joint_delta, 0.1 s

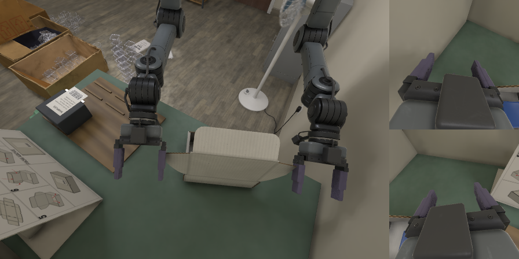R joints 5 -1 3 93 -7 -36 -1, 644 -230 1006, 88 8 -47, 9 -100 0, 93. L joints 3 6 -8 95 3 -35 7, 633 222 1005, 88 -3 -47, -4 -100 0, 93. Torso joints 581. Base. Camera 770 -116 1457, -52 2 -85, -10 99 8

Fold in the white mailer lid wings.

R471486491531515496483501 L473496485530523496487501 T499
